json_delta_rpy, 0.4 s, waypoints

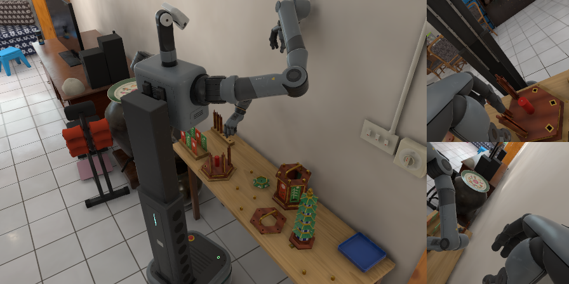R 520 -222 750, 1 -1 -100, 40 92 0, 38, tips 17 20 123, 26 74 125, 6 74 124, -13 40 67. L 433 -4 222, -1 2 -100, 100 -3 -1, 13, tips 16 -26 124, 25 -67 125, 6 -43 73, -13 -41 63. Base. Camera -812 -994 1345, 60 54 -59, 65 -76 -4

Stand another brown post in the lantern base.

{"right": {"position": {"x": -0.3, "y": -0.1, "z": -0.1}, "thumb": {"thumb_x": 0.2, "thumb_y": 0.5, "thumb_z": 0.0}, "index": {"index_x": 0.4, "index_y": 0.2, "index_z": 0.0}, "middle": {"middle_x": 0.0, "middle_y": -0.8, "middle_z": 0.0}, "ring": {"ring_x": -0.2, "ring_y": -0.1, "ring_z": -0.5}}, "left": {"position": {"x": 54.0, "y": 27.3, "z": 1.2}, "rotation": {"roll": -0.4, "pitch": -0.6, "yaw": 33.6}, "grip": 0.14, "thumb": {"thumb_x": 0.2, "thumb_y": -0.2, "thumb_z": 0.1}, "index": {"index_x": 0.3, "index_y": -0.1, "index_z": 0.0}, "middle": {"middle_x": 0.0, "middle_y": -1.0, "middle_z": 2.0}, "ring": {"ring_x": 0.0, "ring_y": 1.0, "ring_z": 3.0}}, "base": {"forward": -0.1, "left": 0.0, "turn_left": 0.0}}
